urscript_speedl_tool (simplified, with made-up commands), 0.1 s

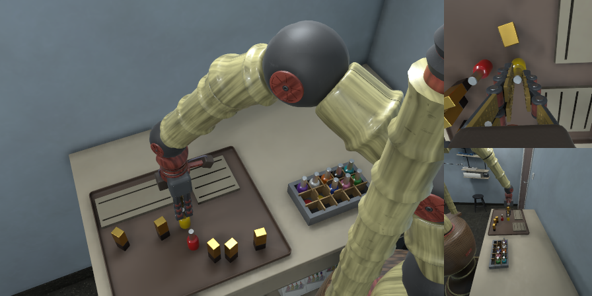R -135 927 585, -1 100 0, -38 0 93, 13. Base. Camera 1011, -3 76 65, 100 3 0

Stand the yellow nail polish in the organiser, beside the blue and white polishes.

speedl(in_tool([-0.001, 0.001, -0.019, 0.00, 0.00, 0.00]), a=5)
rq_move(239)
set_base([0.000, 0.000, 0.00])
